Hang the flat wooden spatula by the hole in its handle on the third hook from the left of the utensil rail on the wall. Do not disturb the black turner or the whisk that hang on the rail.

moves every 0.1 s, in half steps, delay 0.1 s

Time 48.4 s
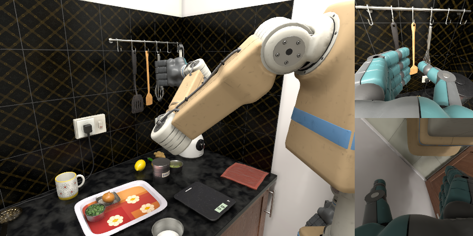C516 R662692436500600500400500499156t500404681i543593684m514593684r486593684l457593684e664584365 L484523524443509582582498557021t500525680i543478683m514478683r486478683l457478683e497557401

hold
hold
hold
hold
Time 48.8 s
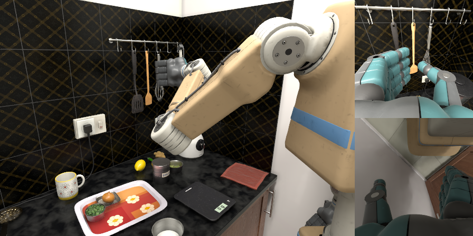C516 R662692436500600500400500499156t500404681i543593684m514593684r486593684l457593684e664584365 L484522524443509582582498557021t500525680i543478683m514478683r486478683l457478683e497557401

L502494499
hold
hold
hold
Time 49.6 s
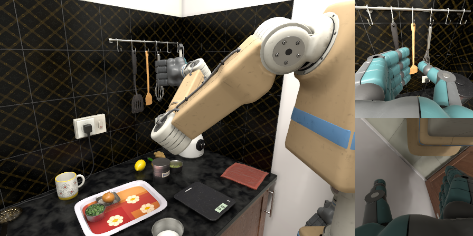C516 R662692436500600500400500499156t500404681i543593684m514593684r486593684l457593684e664584365 L484522524443509582582498557021t500525680i543478683m514478683r486478683l457478683e497557402

hold
hold
hold
hold
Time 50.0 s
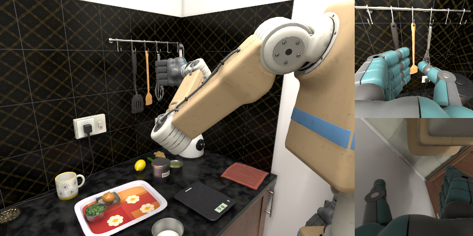C516 R662692436500600500400500499156t500404681i543593684m514593684r486593684l457593684e664584365 L484522524443509582582498557021t500525680i543478683m514478683r486478683l457478683e497557402

hold
hold
hold
hold
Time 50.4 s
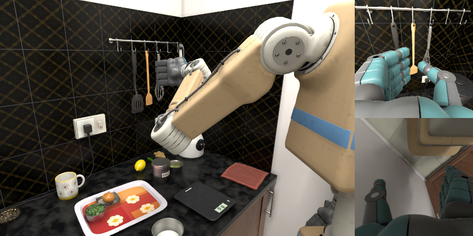C516 R662692436500600500400500499156t500404681i543593684m514593684r486593684l457593684e664584365 L484522524443509582582498557021t500525680i543478683m514478683r486478683l457478683e497557402

hold
hold
hold
hold
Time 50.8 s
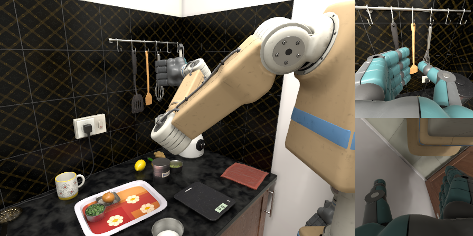C516 R662692436500600500400500499156t500404681i543593684m514593684r486593684l457593684e664584365 L484522524443509582582498557021t500525680i543478683m514478683r486478683l457478683e497557402

hold
hold
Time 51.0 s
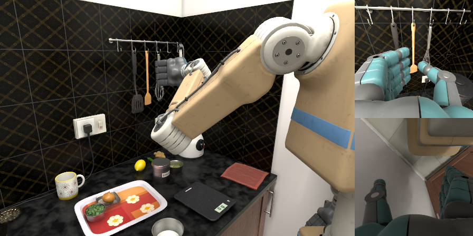C516 R662692436500600500400500499156t500404681i543593684m514593684r486593684l457593684e664584365 L484522524443509582582498557021t500525680i543478683m514478683r486478683l457478683e497557402

hold
hold
hold
hold
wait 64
done
